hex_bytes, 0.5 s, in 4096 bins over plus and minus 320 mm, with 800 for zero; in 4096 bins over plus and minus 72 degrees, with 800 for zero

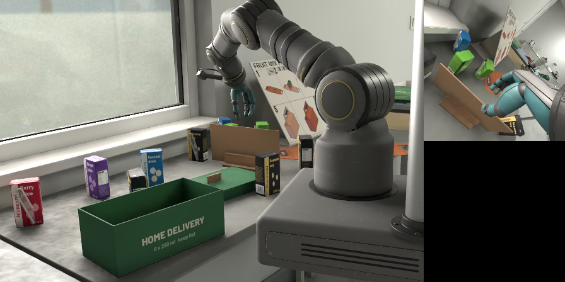R 78 251 1406, 2 100 3, 60 -3 80, 34, tips 13 16 104, 18 63 105, 4 63 105. Base. Camera 408, -1 23 97, 100 4 0

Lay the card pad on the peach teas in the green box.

8007F78AB7FF80080EC358008298008007C18018007C1800800800800
